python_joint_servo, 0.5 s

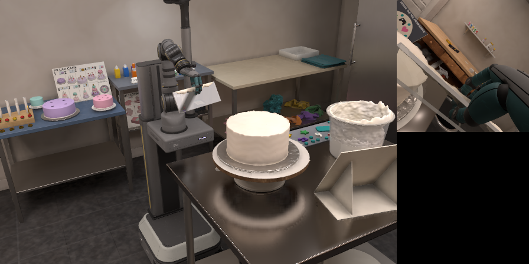R joints 11 -14 -5 100 25 40 -31, 491 -56 389, 37 3 -93, 93 6 37, 0, tips 10 26 105, 18 38 100, 3 40 101. Torso joints 563. Base. Camera 1824 -709 895, -82 40 -42, 45 89 -4
arm.servo_j([0.190, -0.244, -0.082, 1.740, 0.441, 0.702, -0.537])
arm.gripper.move(0.000)
arm.move_thumb(0.010, 0.026, 0.105)
arm.move_index(0.018, 0.038, 0.100)
arm.move_middle(0.003, 0.040, 0.101)
torso.move(0.563)
base.move(0.000, 0.000, 0.000)

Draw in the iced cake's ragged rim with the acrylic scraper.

arm.servo_j([0.190, -0.245, -0.082, 1.739, 0.440, 0.702, -0.536])
arm.move_thumb(0.011, 0.041, 0.101)
arm.move_index(0.016, 0.030, 0.096)
arm.move_middle(0.004, 0.035, 0.098)
base.move(0.034, 0.138, -0.017)
